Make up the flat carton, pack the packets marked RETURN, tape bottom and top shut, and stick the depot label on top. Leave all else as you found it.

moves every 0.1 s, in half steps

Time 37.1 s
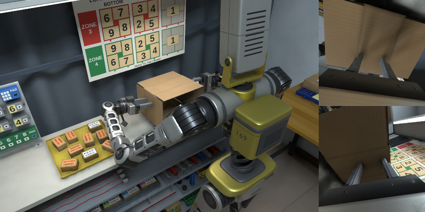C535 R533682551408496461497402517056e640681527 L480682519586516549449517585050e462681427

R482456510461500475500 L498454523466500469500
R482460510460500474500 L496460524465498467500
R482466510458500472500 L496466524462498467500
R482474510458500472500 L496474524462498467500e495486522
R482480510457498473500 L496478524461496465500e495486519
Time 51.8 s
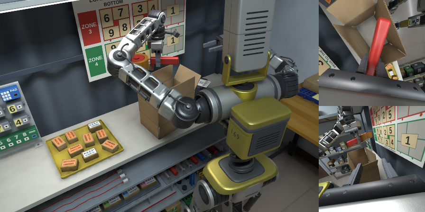C535 R554637571406512468468500595056e651653534 L492636523501600500492500400022e459602465

B500500550
B500500543
R503500500 L501496502498500504500 B500500535
B500500527
B500500518
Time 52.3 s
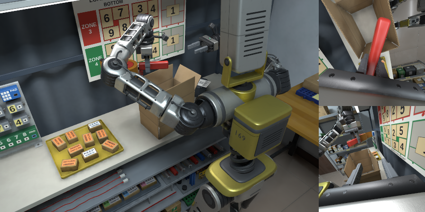C535 R536637567411512455455500589056e636653544 L481636511500600500506500400022e456602448

R503500500 B500500509
L501498502
hold
hold
hold
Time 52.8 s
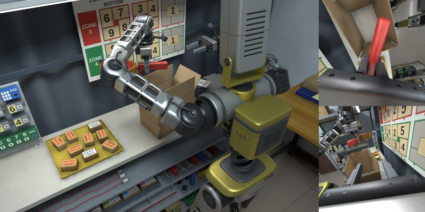C535 R535637567412512455454500589056e634653545 L481636511500600500507500400022e456602446

L499504496500502503500
L494542477498516507500
L488582458497530513500
L486602446496538511500
L488602442495542509500
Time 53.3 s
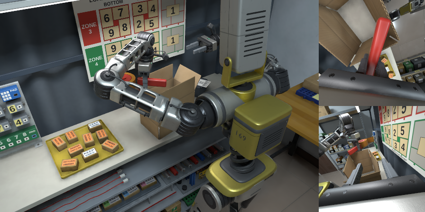C535 R535637567412512455454500589056e634653545 L478653502494600500483499401022e451609440

L491602442495544509500e472544451
L491628437488546507500e474550454
L490640438484548500500e477560457
L495608441493548498500e481550446
L503594438497550497500e487546443
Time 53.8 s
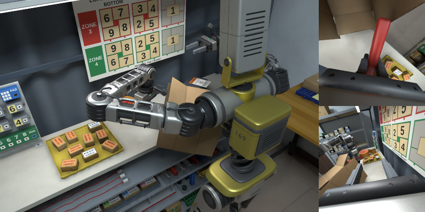C535 R535637567412512455454500589056e634653545 L477683486492600498442494419022e444622427

L501596439499552496500e490542438
L502598441499552493500
L505592444501548492500
L505556462501532494500
L501518486502512499500
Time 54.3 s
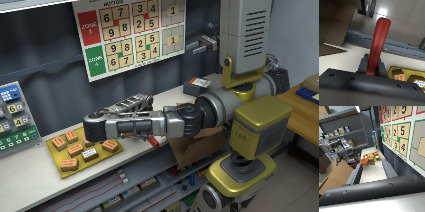C535 R535637567412512455454500589056e634653545 L478704472500600499415499447022e444633412

hold
hold
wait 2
L500498500504500502500
L500518503
L498552504
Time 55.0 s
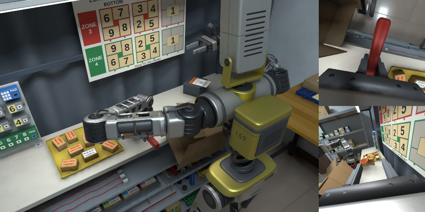C535 R535637567412512455454500589056e634653545 L478706473500600500415500447022e444634412

L499568506
L500558503
L501536502
L500516500
L498504501502500499528
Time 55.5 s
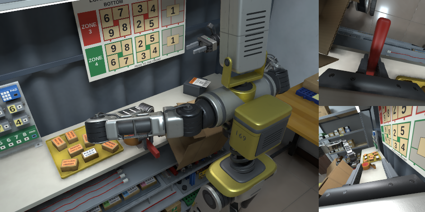C535 R535637567412512455454500589056e634653545 L478719473500600500415500447022e444638415

hold
hold
hold
L500472500
L500424500e498466486
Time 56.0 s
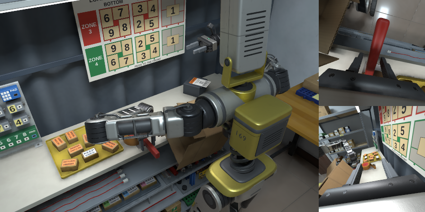C535 R535637567412512455454500589056e634653545 L478717473501600501415501447050e444638414

R495504488516488497507 L498396510502512499494
R486510468548470491500 L492400528502530493500
R477516454569456486507 L485412544504546489492
R477518454574450485500 L483422558508558485500
R482518460572450484508 L486426564514564483492
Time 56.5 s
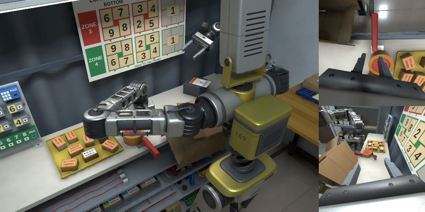C535 R531640558429542443430470565070e623646549 L475692482508600504403509476036e444629414

R485518463574450482500 L486426567520568481500
R487516466573450481506 L486424567526570478492
R488514471571450479500 L487422566533570477500
R488512476572450477507e448438500 L489420564542568478491e501492517
R488510479572450474500e451428494 L490420566549568477500e501496520
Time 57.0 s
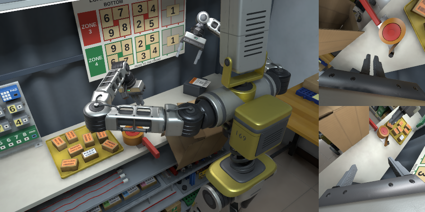C535 R528644550465586462408462498091e607631551 L472671500534592517413524542011e444626419

R490508482569452471507e456420488 L488418567556566479496e501502526
R490508485568456469500e462408480 L489420564560564481500
R494526490556466474500e473428481 L501444557555552485495
R496558495533480483500e486480493 L525486549541536489500
R499566498514492491500 L532512538523520494500
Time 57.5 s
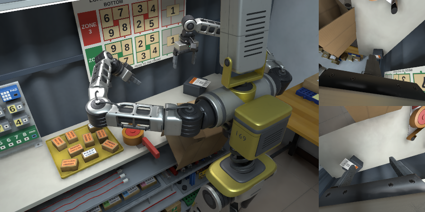C535 R526651546494600507411498454098e599614547 L472655516561573533450503586000e444629428

R500538500506498498500 L519512520
R499512498 L504506505503502500500
hold
R500500500 L500500500
hold
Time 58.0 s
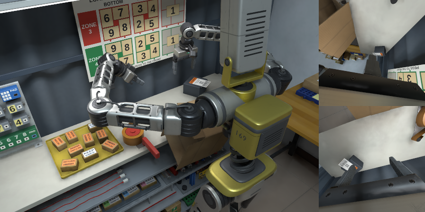C535 R526656546495599510412500453098e599616548 L474656519563570533453500588000e444630429

hold
hold
L502502499499498498500
L504506499496496495500
L507508496492494491500
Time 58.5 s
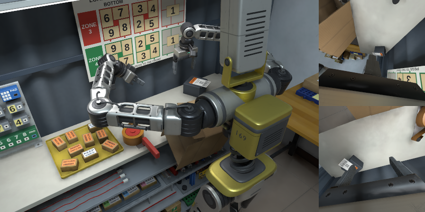C535 R526656546495599510412500453098e599616548 L475657518564570533451503587000e444631429

L512512495490492488500e499520498
Re500502500 L515514493487490485500e500528497
L516516492485490482500e500528497
L518518490482488479500e501530494
L518520487479484475500e501536492
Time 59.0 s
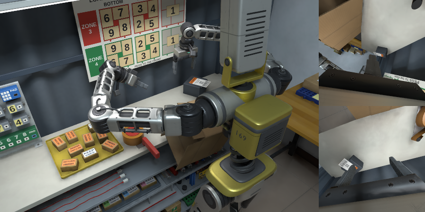C535 R526656546495599510412500453098e599616548 L479661516572563531445523580000e444637428

L518522485475482474500e501538486
L520522483471482472500e504544489
L520522481470480470500e506548485
L519522479467480467500e506544479
L516522476465478467500e506540476
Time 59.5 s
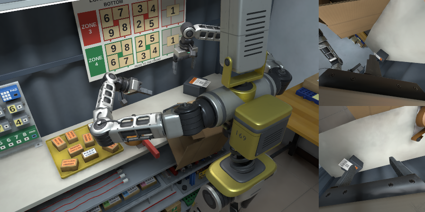C535 R526656546495599510412500453098e599616548 L484667511582549530444559558000e445649424

L514522473462478467500e509544474
L511522470458478465500e513546468
L510522468456478463500e514544467
L509520467455478465500e515542462
L505520465453478466500e516538460
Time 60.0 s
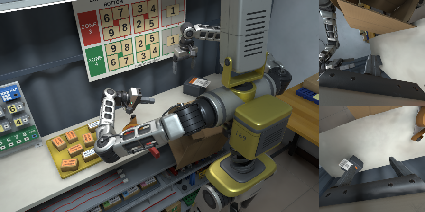C535 R526656546495599510412500453098e599616548 L487673503589533532461591516000e448660415

L503520463452478467500e518534456
L502518462452480467500e520530455
L499516462452480467500e520526455
L496516461452480467500e521522454
L495516460450482469500e521518454
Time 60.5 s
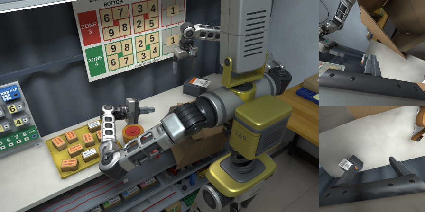C535 R526656546495599510412500453098e599616548 L487677492590520538492594468000e454668403

L495514460452484470500e520512455
L496514461454484473500e518506456
L498512463457486473500e519504458
L496510464458488475500e518502462
L496508467460488477500e517500465
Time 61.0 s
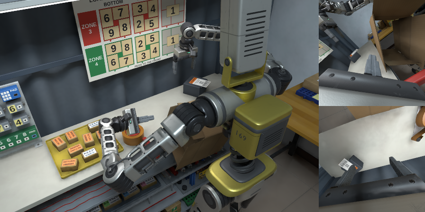C535 R526656546495599510412500453098e599616548 L486681482589514543520572433000e459670391

L497508469462490480500e516498466
L497506471466492481500e514496470
L498504473470492483500e511494473
L498504476473492486500e511492475
L499504480474494488500e509494479
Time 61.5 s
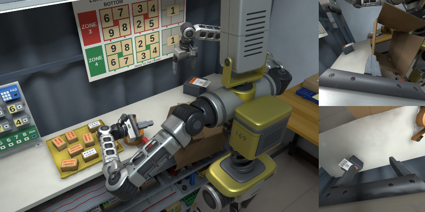C535 R526656546495599510412500453098e599616548 L485682474588513546537545418000e463668382

L500502484480496488500e506494485
L500502487485496492500e505494488
L499502490488498495500e505496491
L499502493492498496500
hold
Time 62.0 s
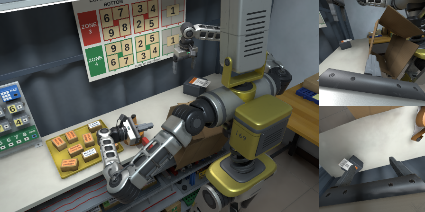C535 R526656546495599510412500453098e599616548 L485683472587513547541532415000e464667379

hold
hold
R515516508465516508495 L514502507500500500516
R531528518432534518488 L526504515500500500531
R540534529420544520500 L534504521
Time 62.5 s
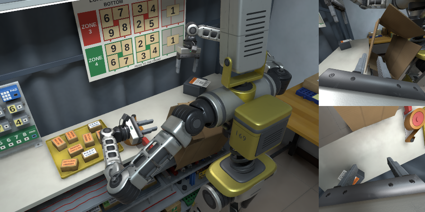C535 R530660549486597479406480471086e605623550 L489683474587513547541532415031e465668380

R536528530420546520492 L532504520500500500512
R533524530422548519500 L533504517
R534522534423550517493 L534504519
R536520540426554518500e563558491 L539504522
R536520546429556515493e564552486 L540506523
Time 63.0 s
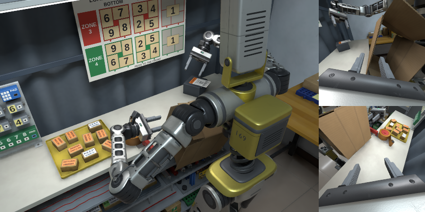C535 R539666559450558436413467538064e621641550 L499684479587513547541532415043e465671382

R538520552431558514500 L542506522
R539520559431560514492 L542506522
R543520563432562515500e560576463 L543506524
R544520562439558514500e554582455 L545506522
R532514541462536508500e533552467 L541506521
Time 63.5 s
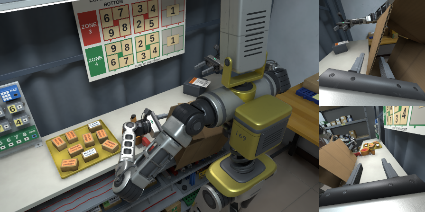C535 R550672575413513452451499587056e638659542 L510686486587513547541532415043e466677387

R510506515487514503500 L537506519
L523506512
L511502507
hold
L500500500
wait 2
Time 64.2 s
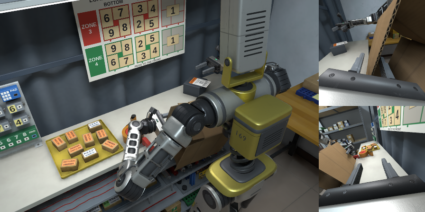C535 R551672575412512454454500589056e639661541 L515687488587513547541532415043e467680390

L500502500500502500495
hold
L498500501500500500495
L498500501500500500495
L500500500500500500495
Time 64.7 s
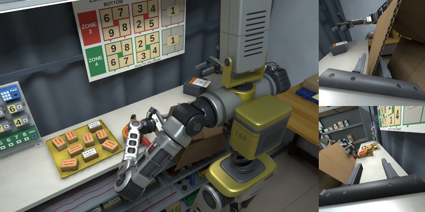C535 R551672575412512454454500589056e639661541 L515687488587513547541532415033e467680390

L500500500500500500495
L500500500500500500495
L500500500500500500495
L500500500500500500495
L500500500500500500495
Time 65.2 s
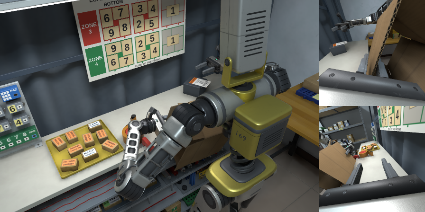C535 R550672575412512454454500589056e639661541 L515687488587513547541532415022e467680390

L500500500500500500495
L500500500500500500495
L500500500500500500495
L500500500500500500496
hold
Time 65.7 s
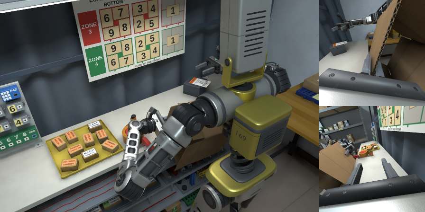C535 R550672575412512454454500589056e639661541 L515687488587513547541532415008e467680390

L500500500500500500497
hold
L500500500500500500497
hold
hold
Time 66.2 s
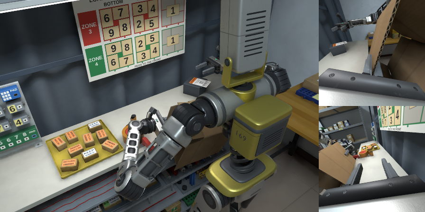C535 R550672575412512454454500589056e639661541 L515687488587513547541532415003e467680390

L498500501500500500504
hold
hold
L500500500500498500500
hold
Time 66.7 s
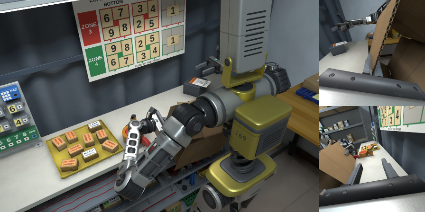C535 R550672575412512454454500589056e639661541 L515687488587513547541532415003e467680390

hold
hold
L497492505496498498500
L493486511492498494500
L490482516491498492500
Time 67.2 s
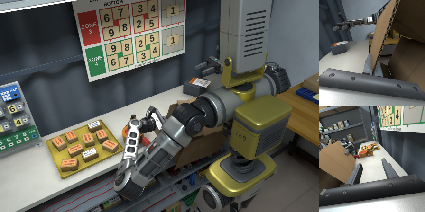C535 R550672575412512454454500589056e639661541 L514685489587513547542529414003e466680391

L487480519489496491500
L485480523488494489500
L485480526488494489500
L480482529487496490500
L479484534487496490500
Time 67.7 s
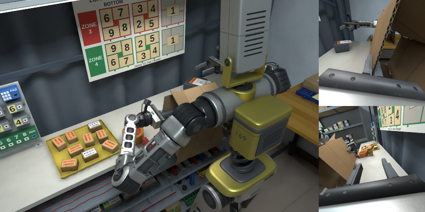C535 R550672575412512454454500589056e639661541 L510680496586511550548516414003e464680396

L477486538488496489500
L475488539488496489500
L472488542491496492500
L472490544492496494500
L472492547493496495500
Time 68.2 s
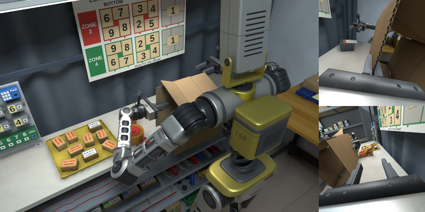C535 R550672575412512454454500589056e639661541 L502677507585509551551503414003e462681407

L472494547495498497500
L470496548497498497500
L470496548
L470496551
L470498551
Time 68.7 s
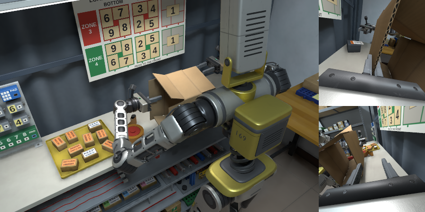C535 R550672575412512454454500589056e639661541 L494676520585509552552500415003e461681421

L470498551
L469500550
L470504548
L470510546
L472516542
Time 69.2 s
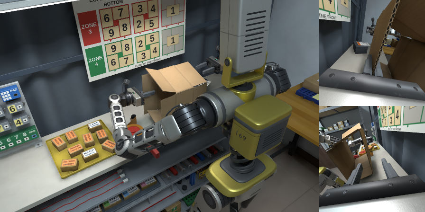C535 R550672575412512454454500589056e639661541 L486677533585508552552500415003e462679436

L472520539
L474522537
L474522537
L472522539
L475520536
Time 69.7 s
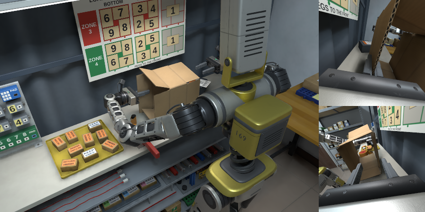C535 R550672575412512454454500589056e639661541 L478683543585508552552500415003e464675451

L484514524
L492508512
hold
hold
hold
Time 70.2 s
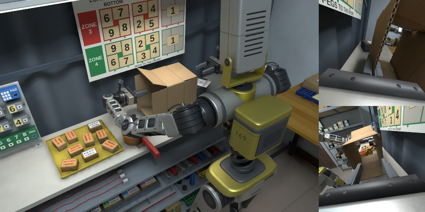C535 R550672575412512454454500589056e639661541 L476685547585508552552500415003e466672456

L500480500493500511500
L501462502487500522500
L503456500485500526500
L506460501485500526500
R500500500 L505460503485500526500
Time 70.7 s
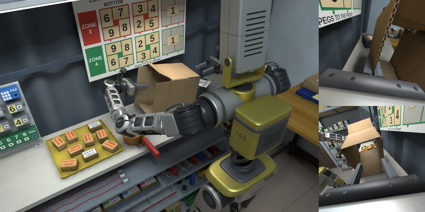C535 R550672575412512454454500589056e639661541 L477675547581531550553500415003e461667453

L504460502485500526500e477454504
L507462502485500526500
L507462502485500526500
L508466504486502524500
L509470505486502524500
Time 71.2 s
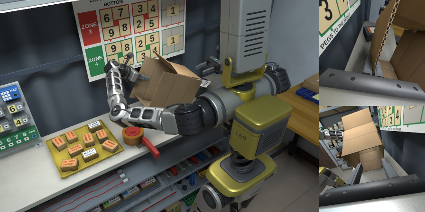C535 R550672575412512454454500589056e639661541 L479666548571556543552500415003e457655456

L512474505484500524500
L512474505484500524500
L511478507486500524500
L511482507486500524500
L512486505485500526500
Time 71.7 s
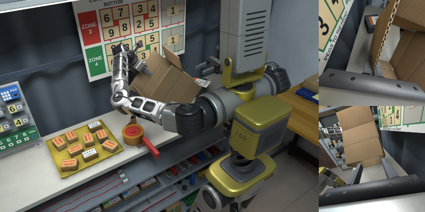C535 R550672575412512454454500589056e639661541 L482660550555577534552500415003e458644463

L514488507485500526500
L514492507485500526500
L514494507485500526500
L514498507485500523500
L515500508485500523500
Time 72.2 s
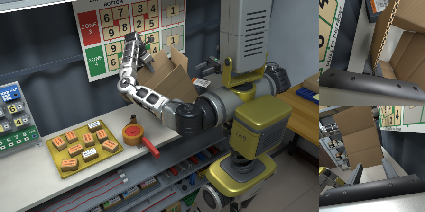C535 R551672575412512454454500589056e639661541 L486658552535591521552500415003e465634471

L515504508485500526500
L518508509485500526500
L518512509486500524500
L516514510486500524500
L515518508484500524500
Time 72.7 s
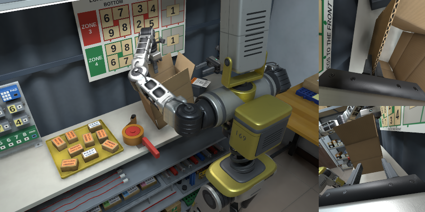C535 R550672575412512454454500589056e639661541 L490661554512599507553500415003e475628480

L516520507484500524500
L516526507485500526500
L515530508486500524500
L511522507492500515500
L505508503497500505500
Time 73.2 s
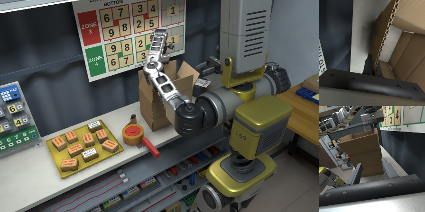C535 R551672575412512454454500589056e639661541 L494668556493600496553500415003e490626488

hold
hold
hold
L500500500498500501527
hold
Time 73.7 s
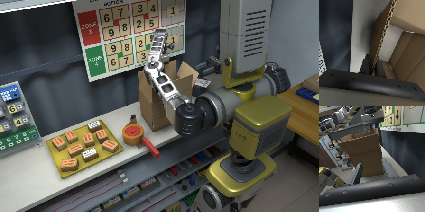C535 R550672575412512454454500589056e639661541 L494668556493600495553500415029e490626488

hold
hold
L499496498502500499500
L495468497505500491500
L488438492510500481500e461472478
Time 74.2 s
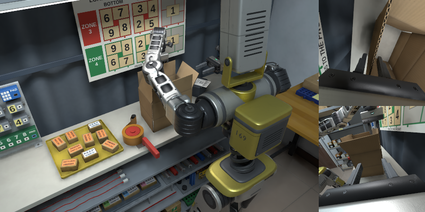C535 R551672575412512454454500589056e639661541 L493663556497600498553499415030e489625487

L476424484515500477500
L466424479517502473500
L463426474517510467500
L466428471518522462504
L476432471521544454500
